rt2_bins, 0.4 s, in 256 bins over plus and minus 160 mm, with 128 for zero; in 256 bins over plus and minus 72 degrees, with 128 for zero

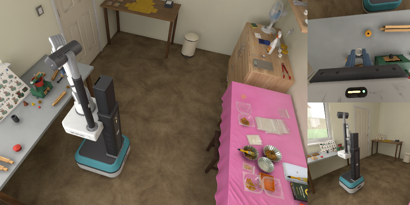R 444 -304 146, 0 0 -100, 0 100 0, 19. Base. Camera -667 831 1441, 12 -63 -77, -96 -27 7

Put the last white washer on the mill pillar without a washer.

0 168 153 188 128 128 128 254 128 128 128
